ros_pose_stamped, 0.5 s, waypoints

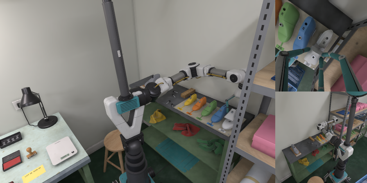R -266 -638 78, 2 0 -100, -98 -22 -2, 33, tips 0 -51 199, 6 4 200, -8 5 200. Base. Camera -764 304 813, 78 -39 -49, -49 -87 -9
pose: {position: {x: -0.2664, y: -0.6375, z: 0.0781}, orientation: {x: -0.780, y: 0.625, z: -0.010, w: 0.007}}
gripper: {position: 0.0330}
thumb: {thumb_x: 0.0000, thumb_y: -0.0514, thumb_z: 0.1994}
index: {index_x: 0.0063, index_y: 0.0042, index_z: 0.2000}
middle: {middle_x: -0.0084, middle_y: 0.0049, middle_z: 0.1997}
base: {forward: 0.0000, left: 0.0000, turn_left: 0.000}

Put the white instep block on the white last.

pose: {position: {x: -0.2744, y: -0.6378, z: 0.0590}, orientation: {x: -0.765, y: 0.643, z: -0.008, w: 0.006}}
gripper: {position: 0.0183}
thumb: {thumb_x: 0.0000, thumb_y: -0.0439, thumb_z: 0.1992}
index: {index_x: 0.0044, index_y: 0.0016, index_z: 0.1990}
middle: {middle_x: -0.0047, middle_y: -0.0021, middle_z: 0.1972}
base: {forward: -0.0001, left: -0.0001, turn_left: 0.000}
